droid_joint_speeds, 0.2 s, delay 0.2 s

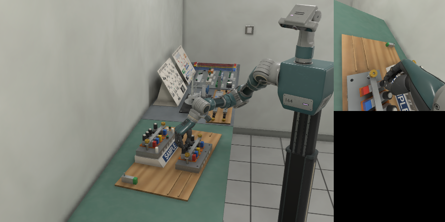R joints -35 38 33 123 34 -66 23, 342 -439 116, 0 0 -100, 92 -39 0, 1, tips 15 37 124, 24 51 125, 7 54 126, -10 40 66, -21 39 60. Torso joints 842. Base. Camera 1581 572 959, -69 -62 -38, -67 74 -1

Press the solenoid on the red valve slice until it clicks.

[0.01, -0.02, -0.03, -0.05, -0.01, 0.06, -0.02, 1.00, 0.004, 0.019, -0.008, -0.005, -0.009, -0.003, -0.005, -0.027, -0.011, 0.000, 0.005, -0.010, -0.001, 0.005, -0.010, -0.001, 0.000, 0.000, 0.00]
